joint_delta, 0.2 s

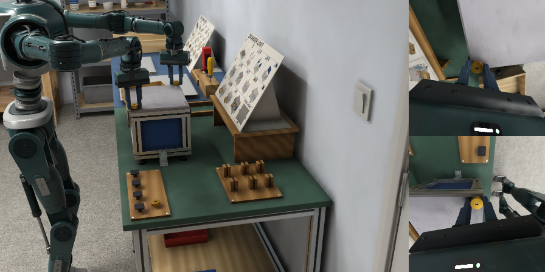R joints 101 67 -106 123 90 -83 133, 375 -275 1054, 0 -1 -100, -98 -22 0, 26. L joints 85 -6 -82 47 80 -92 -60, 555 -45 1053, 0 1 -100, -93 37 0, 27. Torso joints 503. Base. Camera 318 -1897 1641, 17 90 -41, 98 -19 -2

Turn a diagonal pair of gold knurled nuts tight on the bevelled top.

R499500500500499501513490 L499499500499500500497490 B500500500
